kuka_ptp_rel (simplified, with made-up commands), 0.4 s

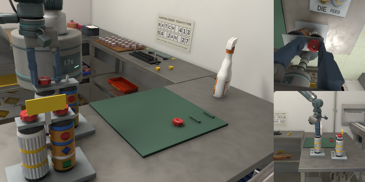R joints 43 44 84 0 52 169, 494 -430 194, 0 0 -100, -52 -85 0, 43. Torso joints 249. Camera 1083 -844 477, -48 78 -41, 83 55 7

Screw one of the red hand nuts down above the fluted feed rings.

PTP_REL {A1 0.18, A2 0.38, A3 -0.74, A4 -0.09, A5 0.45, A6 -6.64}
GRIP(44.6)
